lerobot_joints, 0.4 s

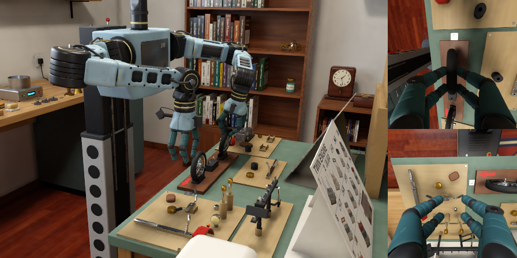R joints 105 77 -113 131 86 -82 -36, 357 -286 967, 0 0 -100, 1 100 0, 32, tips 19 -24 131, 19 24 131, -19 24 131, -19 -24 131. L joints 80 43 -95 113 -89 86 69, 359 114 927, -22 0 -98, 98 -1 -22, 11, tips 19 12 130, 19 -15 131, -19 -14 130, -19 13 130. Torso joints 738. Base. Camera 803 -1242 1370, -38 88 -29, 91 40 2
{"right_j1.pos": 104.7, "right_j2.pos": 76.7, "right_j3.pos": -113.4, "right_j4.pos": 130.9, "right_j5.pos": 86.1, "right_j6.pos": -81.6, "right_j7.pos": -35.8, "right_grip.pos": 28, "right_thumb_x.pos": 18.6, "right_thumb_y.pos": -23.8, "right_thumb_z.pos": 131.1, "right_index_x.pos": 18.6, "right_index_y.pos": 24.1, "right_index_z.pos": 131.3, "right_middle_x.pos": -18.6, "right_middle_y.pos": 24.1, "right_middle_z.pos": 131.3, "right_ring_x.pos": -18.6, "right_ring_y.pos": -24.1, "right_ring_z.pos": 131.3, "left_j1.pos": 79.9, "left_j2.pos": 43.2, "left_j3.pos": -94.9, "left_j4.pos": 113.0, "left_j5.pos": -89.1, "left_j6.pos": 85.6, "left_j7.pos": 69.0, "left_grip.pos": 10, "left_thumb_x.pos": 18.6, "left_thumb_y.pos": 12.2, "left_thumb_z.pos": 130.0, "left_index_x.pos": 18.6, "left_index_y.pos": -15.0, "left_index_z.pos": 130.8, "left_middle_x.pos": -18.6, "left_middle_y.pos": -14.3, "left_middle_z.pos": 130.4, "left_ring_x.pos": -18.6, "left_ring_y.pos": 13.0, "left_ring_z.pos": 130.0, "t1.pos": 738.2, "forward.pos": 0.0, "left.pos": 0.0, "turn_left.pos": 0.0}

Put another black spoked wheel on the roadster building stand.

{"right_j1.pos": 104.7, "right_j2.pos": 76.6, "right_j3.pos": -113.4, "right_j4.pos": 130.8, "right_j5.pos": 86.1, "right_j6.pos": -81.6, "right_j7.pos": -35.8, "right_grip.pos": 29, "right_thumb_x.pos": 18.6, "right_thumb_y.pos": -23.7, "right_thumb_z.pos": 131.1, "right_index_x.pos": 18.6, "right_index_y.pos": 23.6, "right_index_z.pos": 130.5, "right_middle_x.pos": -18.6, "right_middle_y.pos": 23.6, "right_middle_z.pos": 130.5, "right_ring_x.pos": -18.6, "right_ring_y.pos": -23.6, "right_ring_z.pos": 130.5, "left_j1.pos": 79.4, "left_j2.pos": 47.1, "left_j3.pos": -97.7, "left_j4.pos": 124.4, "left_j5.pos": -101.3, "left_j6.pos": 81.2, "left_j7.pos": 77.7, "left_grip.pos": 0, "left_thumb_x.pos": 18.6, "left_thumb_y.pos": -14.0, "left_thumb_z.pos": 114.3, "left_index_x.pos": 18.6, "left_index_y.pos": 25.1, "left_index_z.pos": 103.1, "left_middle_x.pos": -18.6, "left_middle_y.pos": 23.5, "left_middle_z.pos": 104.1, "left_ring_x.pos": -18.6, "left_ring_y.pos": -23.0, "left_ring_z.pos": 105.0, "t1.pos": 738.1, "forward.pos": 0.2, "left.pos": -0.1, "turn_left.pos": 0.0}
